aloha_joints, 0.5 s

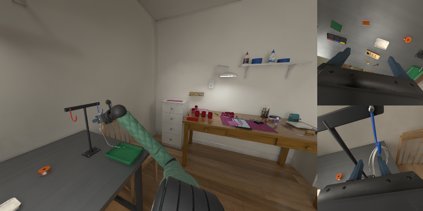R joints 11 54 29 127 46 -79 20, 661 -625 221, 92 -14 -38, -15 -99 0, 41. L joints 114 17 -90 89 -68 97 -107, 738 -106 286, 0 0 -100, 0 -100 0, 110. Torso joints 461. Camera 86 -95 473, 27 -94 -22, -96 -28 1
[1.986, 0.291, -1.570, 1.547, -1.180, 1.693, -1.861, 1.00, 0.184, 0.949, 0.505, 2.213, 0.811, -1.371, 0.355, 0.37, 0.461]

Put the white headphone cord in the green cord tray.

[1.985, 0.291, -1.570, 1.547, -1.180, 1.693, -1.861, 1.00, 0.185, 0.950, 0.501, 2.214, 0.802, -1.375, 0.364, 0.01, 0.461]
